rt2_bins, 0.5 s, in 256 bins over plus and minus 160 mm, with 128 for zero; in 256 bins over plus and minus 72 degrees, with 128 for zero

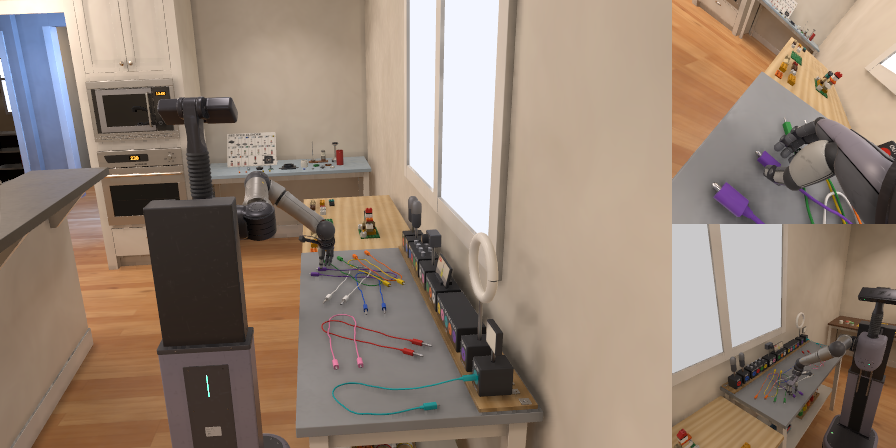R 431 -350 828, 5 18 -98, 96 -27 0, 21, tips 13 22 105, 18 56 105, 3 56 105, -11 56 102. Base. Camera -1514 -333 1582, 96 -4 -29, -5 -100 -4

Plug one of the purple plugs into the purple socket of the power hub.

0 128 128 122 128 128 128 196 128 130 128 128 126 128 128 126 128 128 126 128 128 128 128
